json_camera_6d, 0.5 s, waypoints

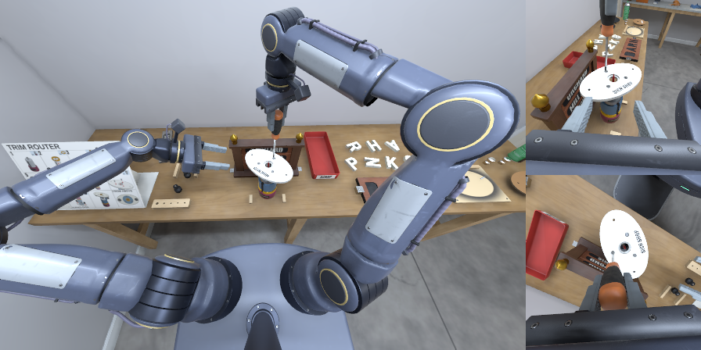R 40 -154 528, 0 55 84, -81 49 -32, 29. L -125 -54 562, 86 9 51, 23 81 -53, 60. Base. Head -3 56. Camera 728, 0 -55 -83
{"right": {"position": [0.040, -0.154, 0.528], "rotation": [0.583, 0.680, -0.445, -0.813, 0.486, -0.322], "gripper": 0.029}, "left": {"position": [-0.125, -0.054, 0.562], "rotation": [0.460, -0.574, -0.677, 0.232, 0.814, -0.533], "gripper": 0.060}, "base": [0.000, 0.000, 0.000], "head": [-0.056, 0.983]}

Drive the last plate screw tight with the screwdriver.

{"right": {"position": [0.041, -0.153, 0.527], "rotation": [0.994, -0.089, 0.067, 0.111, 0.833, -0.543], "gripper": 0.000}, "left": {"position": [-0.125, -0.055, 0.563], "rotation": [0.460, -0.574, -0.677, 0.232, 0.814, -0.533], "gripper": 0.060}, "base": [0.000, 0.000, 0.000], "head": [-0.056, 0.982]}
